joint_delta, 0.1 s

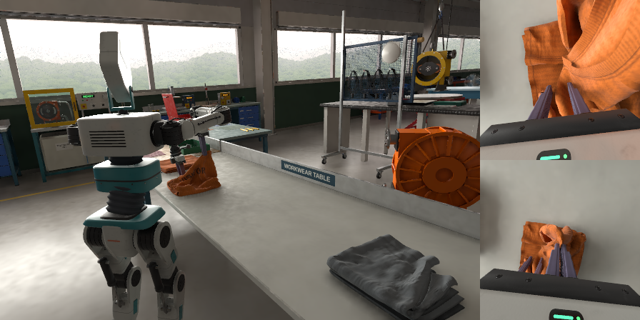R joints 98 32 -95 82 -89 91 -86, 548 -192 996, 7 -8 -99, -70 -71 0, 3. L joints 84 3 -105 67 87 -64 21, 532 -45 833, 12 -12 -98, -70 -71 0, 40. Torso joints 385. Base. Camera -1158 -834 1417, 94 23 -25, 23 -97 -5

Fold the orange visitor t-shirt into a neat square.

R500500500500500500500497 L500500500502499500502490 B500500500
